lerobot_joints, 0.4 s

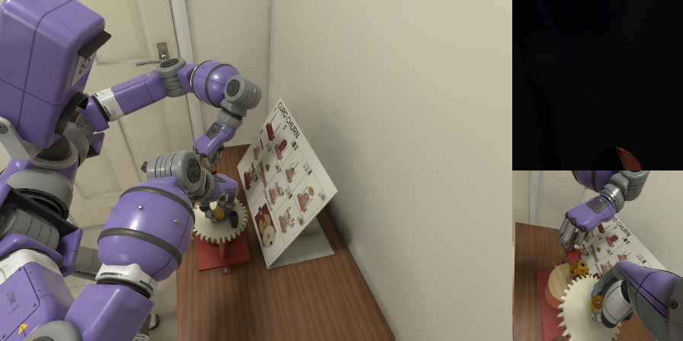R joints 147 60 -93 129 94 -67 31, 435 -121 199, -5 -4 -100, 76 65 -6, 18, tips 8 30 123, 24 61 124, 7 65 124, -10 43 56. L joints 132 27 -85 86 135 -100 -88, 437 48 190, 0 0 -100, 90 43 0, 17, tips 22 -31 124, 23 -65 125, 5 -61 124, -10 -43 56. Torso joints 321. Base. Camera 430 -579 740, 15 72 -68, 98 -21 0
{"right_j1.pos": 147.3, "right_j2.pos": 60.3, "right_j3.pos": -92.8, "right_j4.pos": 128.7, "right_j5.pos": 93.9, "right_j6.pos": -67.4, "right_j7.pos": 31.4, "right_grip.pos": 19, "right_thumb_x.pos": 8.1, "right_thumb_y.pos": 30.3, "right_thumb_z.pos": 123.1, "right_index_x.pos": 23.8, "right_index_y.pos": 61.4, "right_index_z.pos": 123.9, "right_middle_x.pos": 6.5, "right_middle_y.pos": 64.9, "right_middle_z.pos": 124.3, "right_ring_x.pos": -10.3, "right_ring_y.pos": 43.5, "right_ring_z.pos": 55.7, "left_j1.pos": 132.3, "left_j2.pos": 27.5, "left_j3.pos": -85.0, "left_j4.pos": 86.3, "left_j5.pos": 135.1, "left_j6.pos": -100.1, "left_j7.pos": -87.8, "left_grip.pos": 18, "left_thumb_x.pos": 22.3, "left_thumb_y.pos": -30.9, "left_thumb_z.pos": 123.5, "left_index_x.pos": 22.8, "left_index_y.pos": -65.0, "left_index_z.pos": 124.8, "left_middle_x.pos": 4.6, "left_middle_y.pos": -60.7, "left_middle_z.pos": 123.6, "left_ring_x.pos": -10.0, "left_ring_y.pos": -42.8, "left_ring_z.pos": 55.9, "t1.pos": 321.3, "forward.pos": 0.0, "left.pos": 0.0, "turn_left.pos": 0.0}

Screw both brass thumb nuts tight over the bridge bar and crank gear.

{"right_j1.pos": 150.1, "right_j2.pos": 57.3, "right_j3.pos": -94.1, "right_j4.pos": 131.7, "right_j5.pos": 86.3, "right_j6.pos": -74.3, "right_j7.pos": 54.5, "right_grip.pos": 3, "right_thumb_x.pos": 23.8, "right_thumb_y.pos": 63.5, "right_thumb_z.pos": 108.0, "right_index_x.pos": 21.2, "right_index_y.pos": 49.8, "right_index_z.pos": 119.8, "right_middle_x.pos": 5.5, "right_middle_y.pos": 48.7, "right_middle_z.pos": 117.4, "right_ring_x.pos": -10.3, "right_ring_y.pos": 43.3, "right_ring_z.pos": 55.8, "left_j1.pos": 132.2, "left_j2.pos": 21.9, "left_j3.pos": -84.7, "left_j4.pos": 82.2, "left_j5.pos": 134.3, "left_j6.pos": -109.9, "left_j7.pos": -100.4, "left_grip.pos": 1, "left_thumb_x.pos": 13.0, "left_thumb_y.pos": -62.1, "left_thumb_z.pos": 109.5, "left_index_x.pos": 21.0, "left_index_y.pos": -47.7, "left_index_z.pos": 118.7, "left_middle_x.pos": 5.3, "left_middle_y.pos": -50.5, "left_middle_z.pos": 118.8, "left_ring_x.pos": -9.9, "left_ring_y.pos": -42.4, "left_ring_z.pos": 56.1, "t1.pos": 320.7, "forward.pos": -0.2, "left.pos": 0.0, "turn_left.pos": 0.0}
